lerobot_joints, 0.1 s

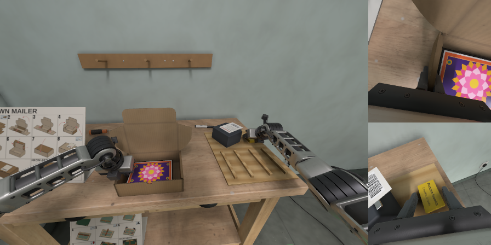R joints 58 31 -29 39 -141 43 2, 715 -445 909, 73 -12 -67, -16 -99 0, 61. L joints 58 45 -64 104 -128 84 53, 504 200 901, 36 0 -93, 1 -100 0, 9. Torso joints 428. Base. Camera 131 -7 1330, 88 -7 -47, -8 -100 0
{"right_j1.pos": 57.6, "right_j2.pos": 31.2, "right_j3.pos": -29.3, "right_j4.pos": 39.2, "right_j5.pos": -140.7, "right_j6.pos": 43.4, "right_j7.pos": 2.3, "right_grip.pos": 55, "left_j1.pos": 57.5, "left_j2.pos": 44.6, "left_j3.pos": -64.3, "left_j4.pos": 104.5, "left_j5.pos": -128.3, "left_j6.pos": 84.4, "left_j7.pos": 53.5, "left_grip.pos": 8, "t1.pos": 428.0, "forward.pos": 0.0, "left.pos": 0.0, "turn_left.pos": 0.0}

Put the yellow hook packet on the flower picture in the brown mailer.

{"right_j1.pos": 57.6, "right_j2.pos": 31.1, "right_j3.pos": -29.3, "right_j4.pos": 39.1, "right_j5.pos": -140.7, "right_j6.pos": 43.3, "right_j7.pos": 2.3, "right_grip.pos": 53, "left_j1.pos": 57.6, "left_j2.pos": 44.6, "left_j3.pos": -64.3, "left_j4.pos": 104.6, "left_j5.pos": -128.3, "left_j6.pos": 84.5, "left_j7.pos": 53.6, "left_grip.pos": 4, "t1.pos": 428.1, "forward.pos": -0.1, "left.pos": 0.0, "turn_left.pos": 0.0}
